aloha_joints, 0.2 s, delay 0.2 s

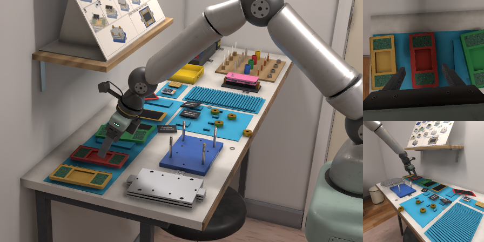R joints -1 43 6 92 -13 20 12, 700 53 53, 42 2 -91, 5 -100 0, 84. Torso joints 536. Camera 67 1387 839, 28 -86 -43, -94 -33 5
[-0.017, 0.756, 0.097, 1.604, -0.221, 0.356, 0.211, 0.76, 0.536]

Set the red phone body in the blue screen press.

[-0.015, 0.795, 0.099, 1.555, -0.221, 0.365, 0.206, 0.76, 0.536]
